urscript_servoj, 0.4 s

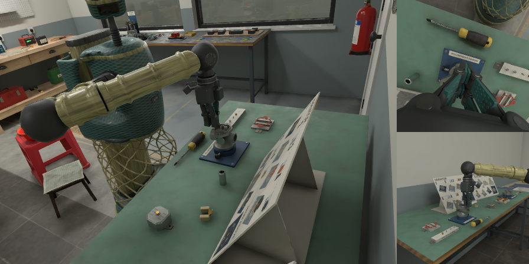R joints 115 57 81 112 -72 -96 -123, 655 -263 120, -1 0 -100, 3 100 0, 0. Torso joints 466. Camera 1048 -978 574, -46 73 -51, 88 46 -13
servoj([2.0038, 0.9865, 1.4168, 1.9608, -1.2650, -1.6811, -2.1384])
rq_move(255)
set_torso([0.466])

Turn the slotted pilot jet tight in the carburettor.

servoj([1.9909, 0.9709, 1.4374, 1.9743, -1.2677, -1.6757, -2.1074])
set_torso([0.467])
